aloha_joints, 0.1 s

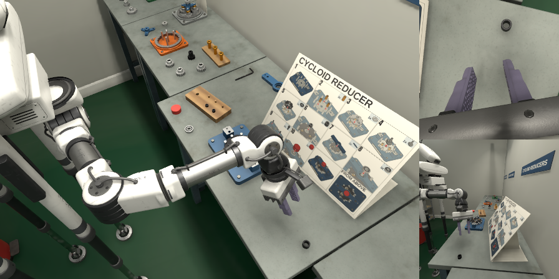R joints 85 98 -87 83 77 -81 -121, 707 -476 98, 20 -35 -92, -86 -51 0, 38. Torso joints 596. Base. Camera 411 -754 846, 21 60 -77, 90 -42 -9
[1.491, 1.705, -1.525, 1.453, 1.347, -1.412, -2.118, 0.34, 0.596, 0.000, 0.000, 0.000]

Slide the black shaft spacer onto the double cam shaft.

[1.521, 1.661, -1.539, 1.378, 1.280, -1.273, -2.282, 0.34, 0.597, 0.000, 0.000, 0.000]
